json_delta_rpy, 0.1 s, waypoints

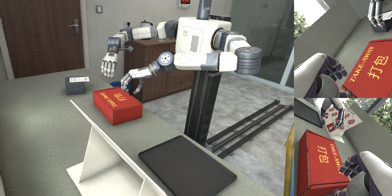R 582 -159 947, 23 20 -95, 60 75 30, 40, tips 15 19 124, 21 74 125, 4 74 125, -12 75 122, -27 77 109. L 619 79 962, 28 -17 -94, -73 60 -33, 33, tips 15 -22 124, 21 -69 125, 4 -70 125, -12 -71 122, -27 -72 109. Base. Camera 1142 823 1366, -58 -69 -44, -78 62 6

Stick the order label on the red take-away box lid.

{"right": {"position": {"x": -1.4, "y": -22.5, "z": 2.8}, "rotation": {"roll": 4.0, "pitch": -2.9, "yaw": -9.1}, "thumb": {"thumb_x": 0.1, "thumb_y": 0.2, "thumb_z": 0.0}, "index": {"index_x": 0.0, "index_y": -0.4, "index_z": 0.3}, "middle": {"middle_x": 0.0, "middle_y": -0.6, "middle_z": -0.3}, "ring": {"ring_x": 0.0, "ring_y": -0.6, "ring_z": -0.1}, "little": {"little_x": -0.1, "little_y": 0.3, "little_z": 0.1}}, "left": {"position": {"x": 6.8, "y": 0.2, "z": -2.0}, "rotation": {"roll": 1.5, "pitch": 1.9, "yaw": -3.9}, "grip": 0.22, "thumb": {"thumb_x": 0.5, "thumb_y": -7.0, "thumb_z": -1.1}, "index": {"index_x": 0.0, "index_y": 2.0, "index_z": -0.5}, "middle": {"middle_x": -0.1, "middle_y": 2.4, "middle_z": -0.5}, "ring": {"ring_x": 0.0, "ring_y": 1.2, "ring_z": 0.0}, "little": {"little_x": 0.0, "little_y": 0.5, "little_z": 0.0}}, "base": {"forward": 0.6, "left": 0.0, "turn_left": 0.0}}
